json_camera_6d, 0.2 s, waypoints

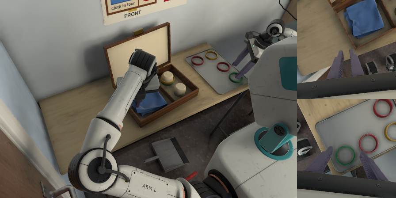R 443 -146 1128, -33 58 74, 9 -77 64, 82. L -56 19 838, -16 45 88, 96 -13 24, 19. Base. Camera 1652, 2 -64 -77
{"right": {"position": [0.443, -0.146, 1.128], "rotation": [-0.938, -0.280, -0.203, 0.091, -0.766, 0.637], "gripper": 0.082}, "left": {"position": [-0.056, 0.019, 0.838], "rotation": [-0.217, -0.885, 0.412, 0.963, -0.125, 0.237], "gripper": 0.019}, "base": [0.000, 0.000, 0.000]}

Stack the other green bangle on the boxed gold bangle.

{"right": {"position": [0.451, -0.140, 1.135], "rotation": [-0.940, -0.279, -0.199, 0.093, -0.765, 0.637], "gripper": 0.082}, "left": {"position": [-0.056, 0.019, 0.838], "rotation": [-0.217, -0.885, 0.412, 0.963, -0.125, 0.238], "gripper": 0.019}, "base": [0.000, 0.000, 0.000]}
